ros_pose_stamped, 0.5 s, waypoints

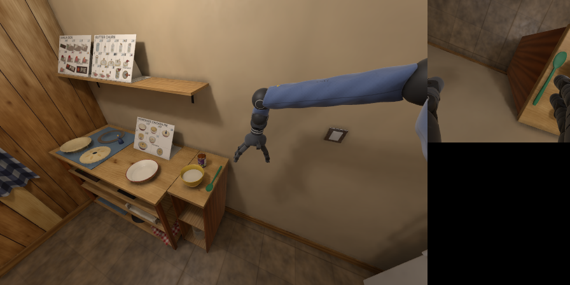R 786 -156 288, 0 0 -100, 0 100 0, 152, tips 0 -92 177, 15 90 178, -15 90 178. Base. Head 5 36. Camera 146 1 855, 81 8 -59, 9 -100 0
pose: {position: {x: 0.7856, y: -0.1556, z: 0.2877}, orientation: {x: 0.000, y: -1.000, z: -0.001, w: 0.001}}
gripper: {position: 0.1523}
thumb: {thumb_x: 0.0000, thumb_y: -0.0918, thumb_z: 0.1767}
index: {index_x: 0.0152, index_y: 0.0901, index_z: 0.1782}
middle: {middle_x: -0.0152, middle_y: 0.0901, middle_z: 0.1782}
base: {forward: 0.0000, left: 0.0000, turn_left: 0.000}
head: {pan: 0.093, tilt: 0.622}

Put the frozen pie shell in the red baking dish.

pose: {position: {x: 0.7858, y: -0.1553, z: 0.2878}, orientation: {x: -0.001, y: -1.000, z: -0.001, w: 0.001}}
base: {forward: 0.0254, left: 0.1452, turn_left: -0.049}
